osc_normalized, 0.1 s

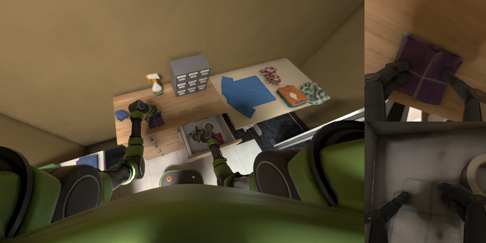R 482 -148 22, 59 2 -80, 17 -98 10, 56, tips 0 -38 146, 12 36 146, -12 36 146. L 564 177 180, 0 0 -100, 56 -83 0, 60, tips 0 39 146, 12 -38 146, -12 -38 146. Base. Camera 96 -5 1014, 45 -4 -89, -8 -100 0

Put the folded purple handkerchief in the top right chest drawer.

[0.013, 0.006, 0.000, 0.002, -0.020, -0.004, 0.12, 0.000, 0.000, 0.000, 0.000, 0.000, 0.000, 0.000, 0.000, 0.000, -0.038, -0.031, 0.000, -0.001, 0.001, 0.009, 0.05, 0.000, 0.000, 0.000, 0.000, 0.001, 0.007, 0.000, 0.000, 0.000, 0.000, 0.000, 0.000]
